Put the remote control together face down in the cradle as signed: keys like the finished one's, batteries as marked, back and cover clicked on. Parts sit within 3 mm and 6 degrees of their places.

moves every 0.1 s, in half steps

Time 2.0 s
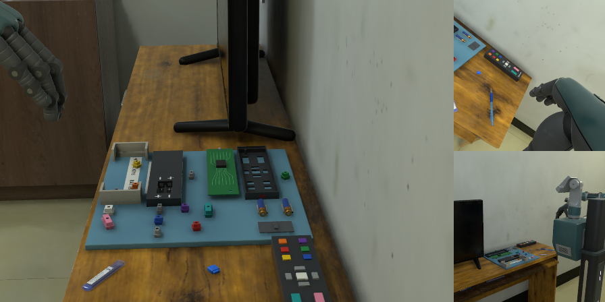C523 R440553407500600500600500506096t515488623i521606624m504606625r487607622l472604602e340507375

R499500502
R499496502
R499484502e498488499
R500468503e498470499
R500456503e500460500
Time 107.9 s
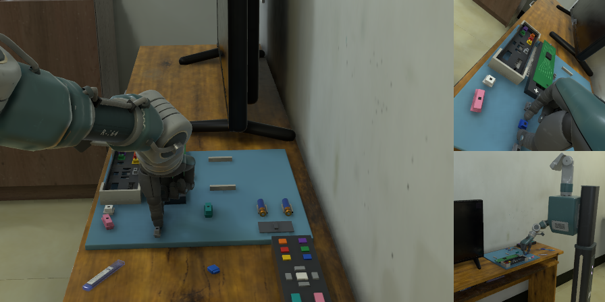C523 R471622476499600505501495600007t515531624i516562625m507544574r490540566l479539559e439540385

hold
Ri500496500
Rt501504499i501497499m500500499r500501499
Rt501504499i501496499m500500497r500500497l500500498
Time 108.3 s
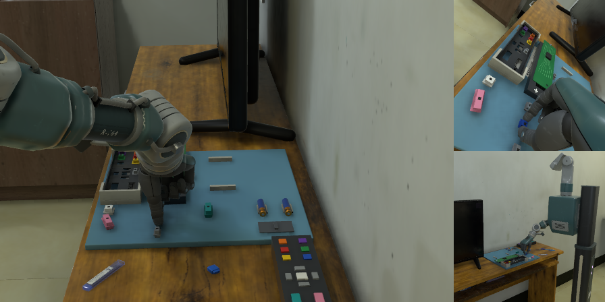C523 R471622476499600505501495600000t515536624i516558625m507544574r490540566l479539559e439540385

Ri501496499
R497496500i500496499m500500497r500500497l501500497
R497492500t500504499m500500497r500500497
R499490502m500500497l500501498
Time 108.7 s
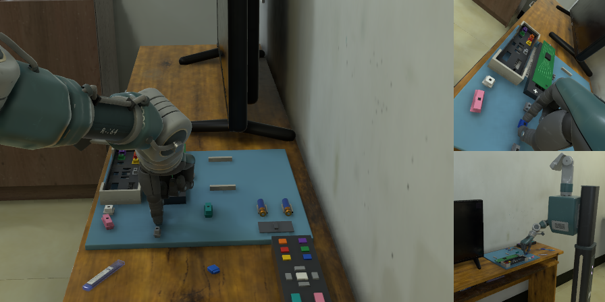C523 R471621476499600505501495600000t515536624i516557625m507544569r490540562l479539556e439540385

Rm500500497r500501498
Rl500501499
R496498502
hold
hold
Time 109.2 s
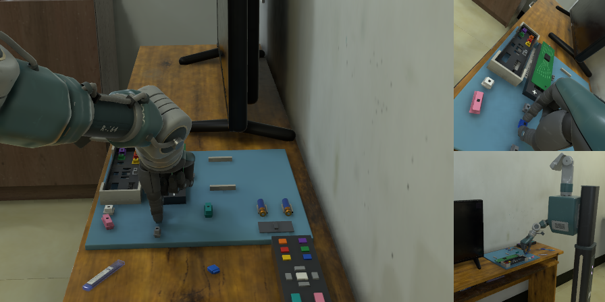C523 R471621476499600505501495600000t515536624i516557625m507544567r490541560l479541555e439540385

R497480500
R497462505e500480493
R490458522e507484500
R481468545e516496511
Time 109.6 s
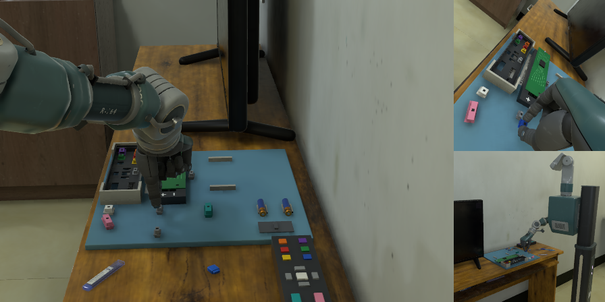C523 R470614478499600505501495600000t515536624i516557625m507544567r490541560l479541555e439537384

R468480570
R461488587
R457494597
R458498598
